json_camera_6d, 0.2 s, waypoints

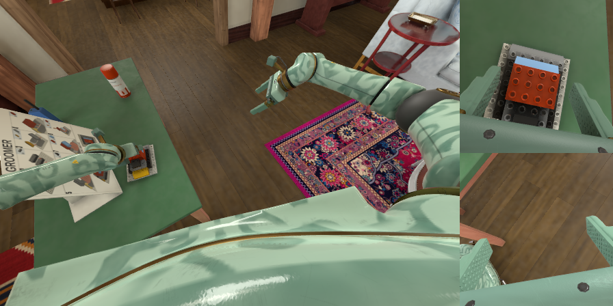R 107 -210 641, -63 23 75, 24 -85 47, 110. L -416 -7 668, -22 -10 97, 93 -32 18, 80. Base. Camera 685, 0 -48 -88
{"right": {"position": [0.107, -0.210, 0.641], "rotation": [-0.742, -0.471, -0.477, 0.241, -0.851, 0.466], "gripper": 0.110}, "left": {"position": [-0.416, -0.007, 0.668], "rotation": [-0.293, -0.942, -0.161, 0.931, -0.320, 0.176], "gripper": 0.080}, "base": [0.000, 0.000, 0.000]}

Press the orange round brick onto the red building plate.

{"right": {"position": [0.107, -0.209, 0.641], "rotation": [-0.742, -0.471, -0.477, 0.241, -0.851, 0.466], "gripper": 0.110}, "left": {"position": [-0.412, 0.011, 0.625], "rotation": [-0.394, -0.899, -0.192, 0.871, -0.432, 0.234], "gripper": 0.080}, "base": [0.000, 0.000, 0.000]}
